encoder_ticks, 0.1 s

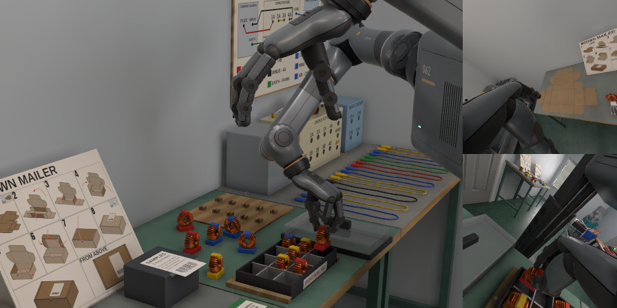R joints 29 93 -71 114 -65 68 50, 251 -280 95, -3 2 -100, -79 61 4, 15, tips 16 30 123, 25 62 125, 6 62 125, -13 42 57. L joints 19 90 17 123 87 -90 38, 493 352 503, 0 0 -100, -100 0 0, 96, tips 17 13 122, 29 -106 123, 6 -107 125, -18 -107 121. Torso joints 738. Base. Camera 690 1203 687, -14 -95 -27, -99 14 1
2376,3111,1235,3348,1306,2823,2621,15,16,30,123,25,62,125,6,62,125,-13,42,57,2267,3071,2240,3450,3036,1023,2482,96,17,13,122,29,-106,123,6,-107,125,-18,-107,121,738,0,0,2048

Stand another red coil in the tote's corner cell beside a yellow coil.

2365,3094,1232,3331,1303,2809,2598,0,20,55,114,24,50,121,6,48,119,-13,42,56,2266,3071,2241,3450,3036,1022,2482,96,17,13,122,29,-106,123,6,-107,125,-18,-107,121,738,0,0,2048
